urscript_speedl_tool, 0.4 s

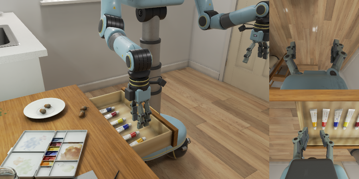R 15 485 706, 0 100 0, -55 0 84, 38. L 555 387 1061, 0 100 0, 86 0 51, 104. Camera 589, 0 45 89, 100 0 0

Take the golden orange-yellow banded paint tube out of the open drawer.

speedl(in_tool([0.001, -0.001, 0.064, 0.00, 0.00, 0.00]), a=5) # right
rq_move(161) # right
speedl(in_tool([-0.002, -0.001, 0.066, 0.00, 0.00, 0.00]), a=5) # left
rq_move(0) # left
